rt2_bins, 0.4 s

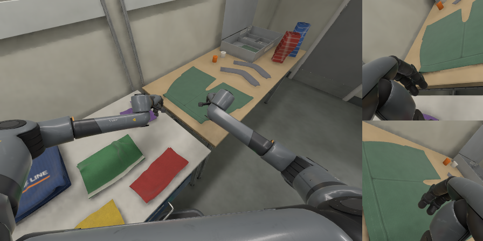R 641 -214 972, 12 -2 -99, 98 -14 12, 58, tips 17 9 123, 27 84 124, 6 84 125, -16 84 121. L 655 77 968, 15 -3 -99, -96 24 -15, 52, tips 17 -12 124, 27 -81 125, 6 -81 124, -16 -81 121. Base. Head -5 52. Camera 118 -5 1537, 62 -5 -79, -9 -100 0

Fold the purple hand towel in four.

0 129 128 127 128 128 128 101 128 128 128 128 128 128 128 128 128 128 128 128 129 128 127 128 128 128 116 128 128 128 128 128 128 128 128 128 128 128 128 183 128 128 128 128
